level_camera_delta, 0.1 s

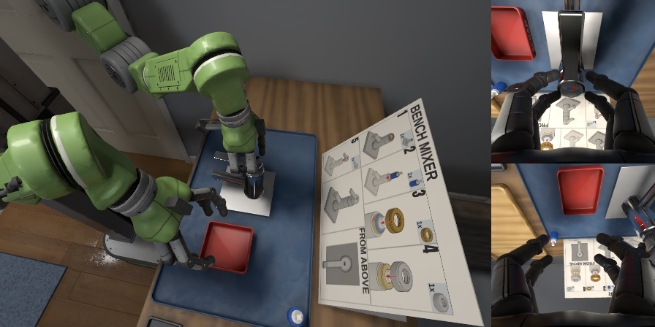R -83 422 112, 46 88 -10, 21 0 98, 69, tips 18 -43 146, 18 42 147, -18 42 147, -18 -42 147. L -1 467 292, 19 98 -3, 19 0 98, 37, tips 18 26 147, 18 -27 147, -18 -27 147, -18 27 147. Base. Camera 1463, -3 85 52, 100 4 0

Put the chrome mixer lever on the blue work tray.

R500500500500500500499t500500500i500500500m500500500r500500500 L500503500500500500491t500494500i500505500m500505500r500495500 B500500500
